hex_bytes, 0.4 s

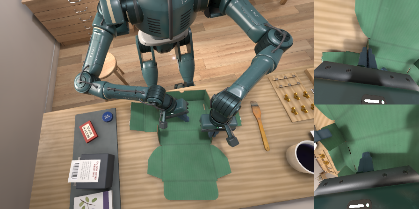R 71 664 212, 57 80 -18, -82 57 -3, 0. L 162 621 134, 1 98 -19, -100 1 -1, 3. Base. Camera 680, -8 91 40, 100 9 0

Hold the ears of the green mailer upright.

800800800800800800FEE6E47FF7947FC983802F57800800800
